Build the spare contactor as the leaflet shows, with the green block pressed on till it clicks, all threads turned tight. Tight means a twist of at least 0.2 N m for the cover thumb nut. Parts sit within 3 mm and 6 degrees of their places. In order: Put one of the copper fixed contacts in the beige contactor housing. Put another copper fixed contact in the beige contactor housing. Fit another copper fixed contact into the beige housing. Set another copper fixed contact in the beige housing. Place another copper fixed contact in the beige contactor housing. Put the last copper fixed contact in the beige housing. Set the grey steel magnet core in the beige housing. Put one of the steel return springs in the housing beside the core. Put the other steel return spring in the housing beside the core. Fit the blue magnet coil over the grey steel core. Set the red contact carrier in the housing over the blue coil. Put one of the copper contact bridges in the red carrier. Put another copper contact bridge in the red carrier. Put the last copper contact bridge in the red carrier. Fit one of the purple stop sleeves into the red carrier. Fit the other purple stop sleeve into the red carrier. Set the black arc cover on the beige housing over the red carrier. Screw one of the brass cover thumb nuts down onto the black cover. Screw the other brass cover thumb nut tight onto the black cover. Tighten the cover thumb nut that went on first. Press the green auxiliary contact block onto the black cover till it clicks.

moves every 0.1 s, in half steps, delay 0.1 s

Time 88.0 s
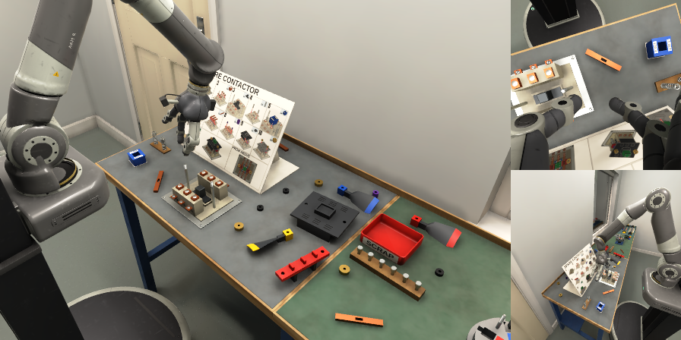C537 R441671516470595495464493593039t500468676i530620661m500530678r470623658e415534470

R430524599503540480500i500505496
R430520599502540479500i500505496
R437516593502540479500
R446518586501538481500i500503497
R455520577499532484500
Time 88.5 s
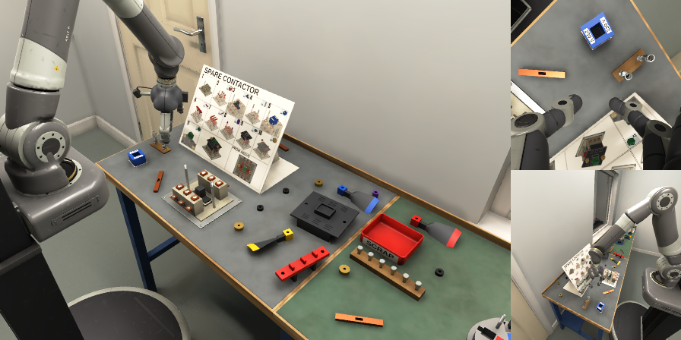C537 R422677545491599505504496600039t500468676i530624658m500530678r470623659e399535484

R464522564500526485500e447522557
R475526544499518490500e461520544
R488526522500510494500
R498518507
R501508502
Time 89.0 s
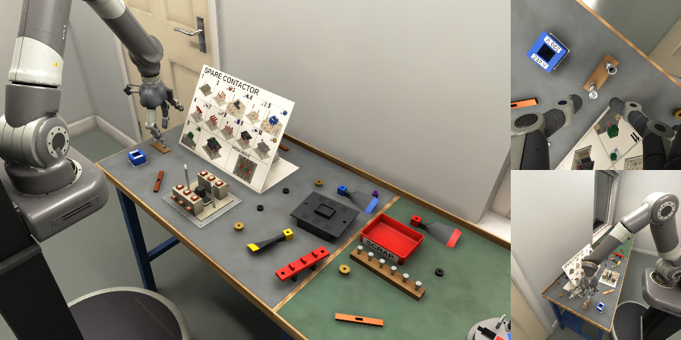C537 R415683558501600504522496597039t500468676i530625657m500530678r470623659e392540494

R500502500
hold
Rt500503500m500497500r500502498
R499508496t500506500m500494500
R498522494
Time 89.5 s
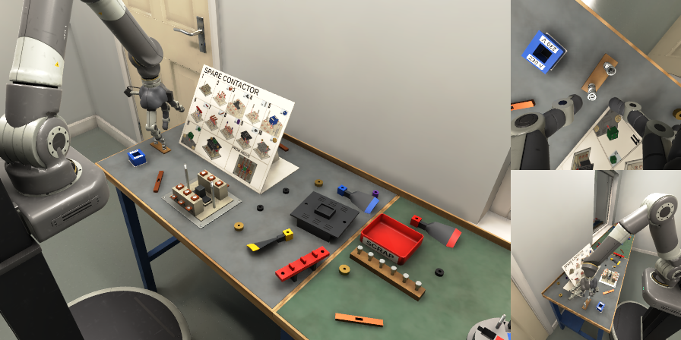C537 R415685558501600505522495597037t500469676i530625657m500529678r470622659e392540495

R500528494t500506500m500494500
R501528496t500506500m500494500
R499522498t500506500m500494500
R498514501t500506500m500494500
R500506500t500506500m500494500
